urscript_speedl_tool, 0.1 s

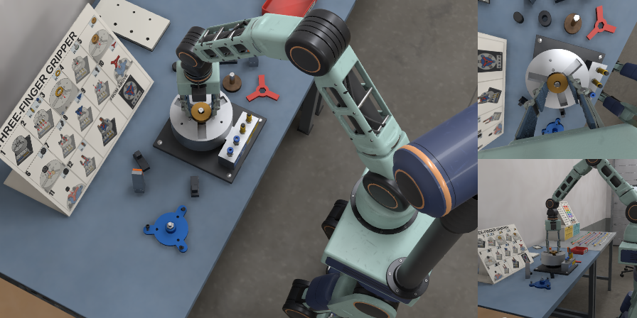R -75 1724 870, 0 100 0, 100 0 4, 49. Base. Camera 1849, 1 92 39, 100 -1 0

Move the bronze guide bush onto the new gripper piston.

speedl(in_tool([0.000, 0.002, 0.003, 0.00, 0.00, 0.00]), a=5)
rq_move(182)
set_base([0.000, 0.000, 0.00])
